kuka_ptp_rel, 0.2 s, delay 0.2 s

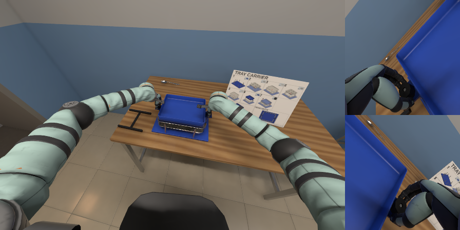R joints 54 34 -46 80 53 -91 89, 608 -182 126, -1 -1 -100, 97 -26 0, 31, tips 12 18 104, 18 62 105, 4 61 105. L joints 72 36 -73 64 69 -58 63, 651 140 129, -1 0 -100, -99 13 1, 29, tips 12 -20 104, 18 -63 106, 3 -61 105. Torso joints 300. Base. Head 4 44. Camera 112 6 647, 66 5 -75, 7 -100 -1

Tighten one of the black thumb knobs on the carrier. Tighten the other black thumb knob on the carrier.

R: PTP_REL {A1 -0.10, A2 -0.19, A3 -0.06, A4 0.65, A5 -1.47, A6 -1.02, A7 3.10}
R: GRIP(22.0)
R: SET_thumb({thumb_x 0.4, thumb_y 2.0, thumb_z -0.5})
R: SET_index({index_x 0.0, index_y -0.9, index_z -0.4})
R: SET_middle({middle_x -0.1, middle_y -1.6, middle_z -1.2})
L: PTP_REL {A1 -0.42, A2 0.69, A3 0.55, A4 0.68, A5 -0.26, A6 1.13, A7 -1.93}
L: GRIP(7.2)
L: SET_thumb({thumb_x 3.1, thumb_y -19.1, thumb_z -10.2})
L: SET_index({index_x -0.4, index_y 12.8, index_z -5.0})
L: SET_middle({middle_x -0.3, middle_y 7.5, middle_z -2.2})
SET_base({forward 0.0, left 0.1, turn_left 0.07})
